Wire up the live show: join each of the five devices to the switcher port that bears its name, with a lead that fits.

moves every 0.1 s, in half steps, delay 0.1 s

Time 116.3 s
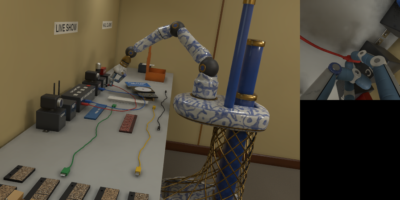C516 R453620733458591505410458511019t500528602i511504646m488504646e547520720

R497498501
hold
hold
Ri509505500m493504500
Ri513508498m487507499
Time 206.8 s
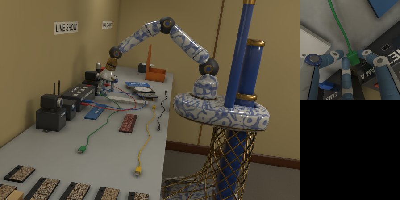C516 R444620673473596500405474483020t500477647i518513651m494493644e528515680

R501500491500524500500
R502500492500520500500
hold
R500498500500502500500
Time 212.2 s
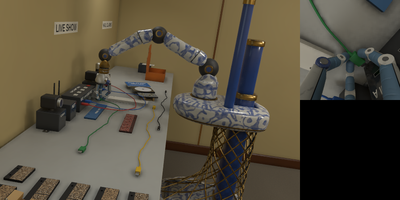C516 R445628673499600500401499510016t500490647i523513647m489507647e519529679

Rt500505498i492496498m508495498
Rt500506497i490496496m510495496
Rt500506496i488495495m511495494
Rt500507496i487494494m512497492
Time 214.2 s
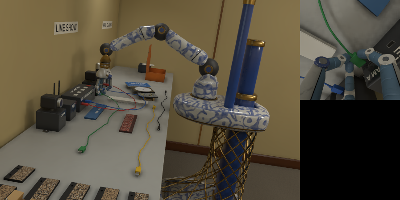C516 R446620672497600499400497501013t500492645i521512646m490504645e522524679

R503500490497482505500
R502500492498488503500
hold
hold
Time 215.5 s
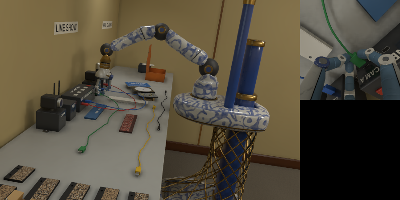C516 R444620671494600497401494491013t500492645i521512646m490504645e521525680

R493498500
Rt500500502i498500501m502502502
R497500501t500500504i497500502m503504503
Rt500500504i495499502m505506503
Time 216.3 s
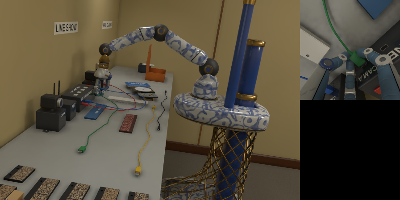C516 R443620671495600497401494491015t500491650i522512650m490506650e520526680

R493500500502500513500
R490498501502500520500t500502497i498500497m502498496
R486498501502500524500t500503496i496500496m503498495
R483498501502500524500t500506494i494501495m503500495
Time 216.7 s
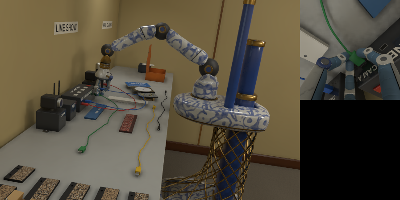C516 R442620671488599498401487491015t500489648i522511648m490505648e522523680

R485500503502500524500t500512491i492502495m507501494
R483500501502500520500t500520489i491502497m508503496
R478498501502500513500t500528487i491502500m510505499
R476498502
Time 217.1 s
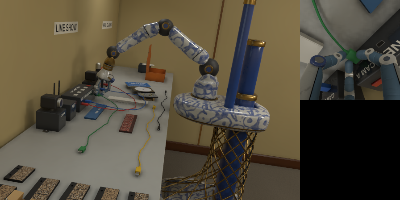C516 R440620672473596500404473491017t500483647i520512644m490503643e526518679

hold
R475500499i500499503m501502503
Rm500502504
Ri499500503m500503504
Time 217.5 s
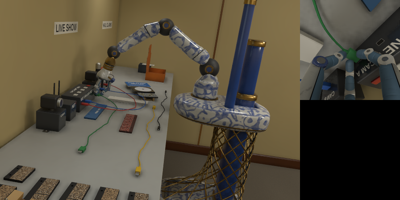C516 R440620672472596500404472490017t500483649i521511646m491504646e526518679

Ri497502501m502504501
R477498496i493502499m505503498
R477494496i490501495m506501494
R475492495
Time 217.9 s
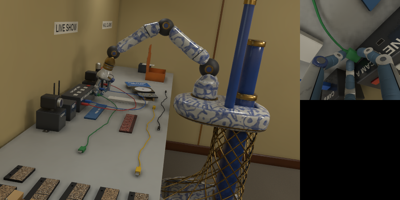C516 R440620672473596500404473490021t500483649i523512649m489507650e526518679

R475492495499500506500
R475496495i499498499m501498500
Ri501496499
Ri503493500m502499502
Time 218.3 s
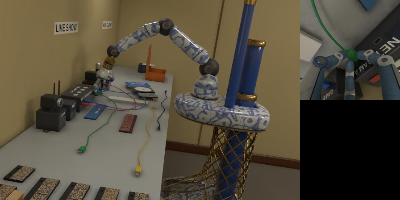C516 R440619672472596500404472491017t500484649i518514646m490505646e526517679

Ri503495500m504500501
R482502499i501500501m505501501
R492504498i499503501m506502499
R504504498
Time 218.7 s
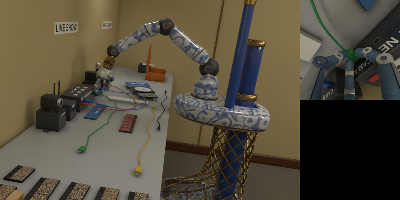C516 R440618671472596500404472491017t500484649i521508646m491504648e526517679

R512502495
R515502495i498501499m501496496
R508502495t500520489i497501498m499491495
Ri497500498m498490494
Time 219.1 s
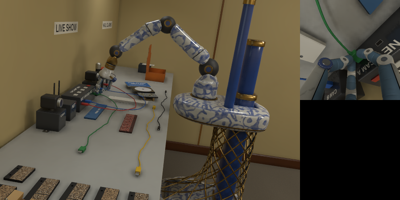C516 R443618671470596500405471491009t500500642i520512647m491509649e528514679

Ri497498498m502493496
Ri498496499m504499500
Rt500489502i509504499m493509501
Rt500479503i516508499
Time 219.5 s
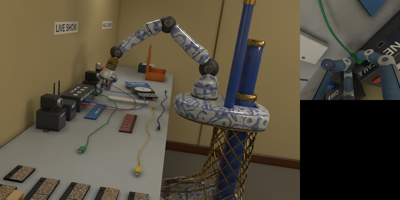C516 R443619671471596500405471491011t500504642i519513646m487503646e529514679

Rt500481500i516510499m494507500
Rt500478502i505503500
Rt500490502i497498501
Rt500500503
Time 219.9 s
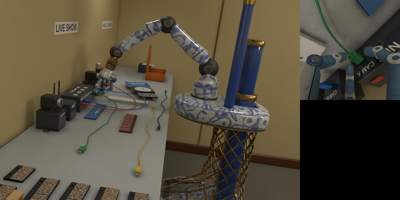C516 R443619671470595500405470491037t500482643i533521645m481511646e528514679

Rt500506502i496497501
Ri498498501
hold
hold
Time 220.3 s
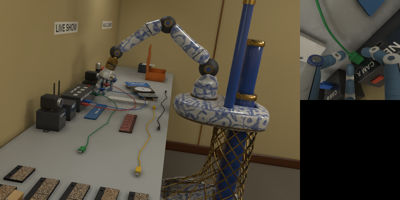C516 R443619671470595500405470491032t500483646i528517646m481511646e529514679

R509480501500502500500
R521460508500506500500
R544454528501518503500
R564462549500530504500
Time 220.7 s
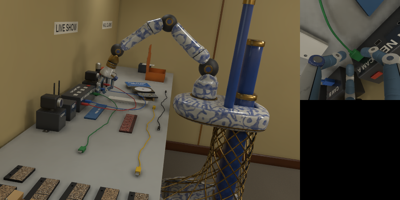C516 R445615671470595500405470492032t500483646i528516647m481511646e531511679

R573474562499536506500
R571486568500538504500
R569498568500538504500
R567502567501538505500
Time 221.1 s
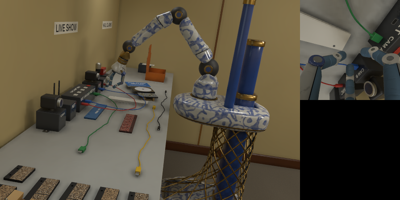C516 R461609685467594509408466519032t500483646i528516647m481511646e545498677

R566504569502538504500
R566504569502538504500
R565504571502538504500
R566504569504538505500
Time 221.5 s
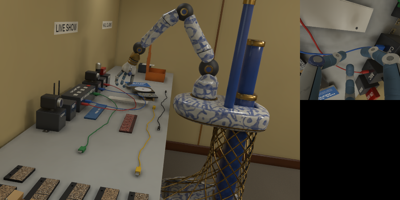C516 R473610699467593518417462540032t500483646i528516647m481511646e550494675

R564506568504538505500
R563506570505538503500
R563504570505538503500
R563504570505540503500
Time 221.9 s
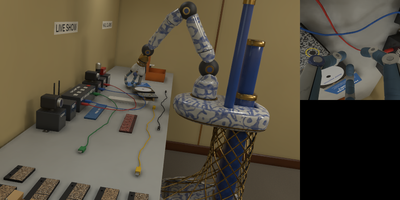C516 R489611716470591530435458563032t500483646i528516647m481511646e554492672

R563506570505540503500
R562506572505538503500
R562506572506538501500
R562504572506538501500
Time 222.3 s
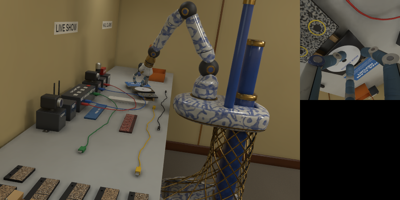C516 R501612729477589539453455576032t500483646i528516647m481511646e553492671

R562506572508538502500
R562506572508538502500
R562506572506538501500
R561504573506538501500
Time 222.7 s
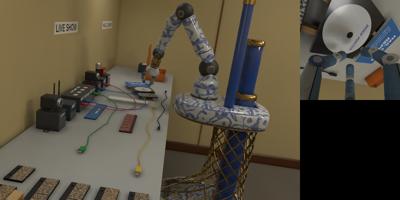C516 R515613745487587548477451584032t500483646i528516647m481511646e549495671

R561504573507538500500
R559506570507538500500
R549506559504530500500
R538502546504520500500
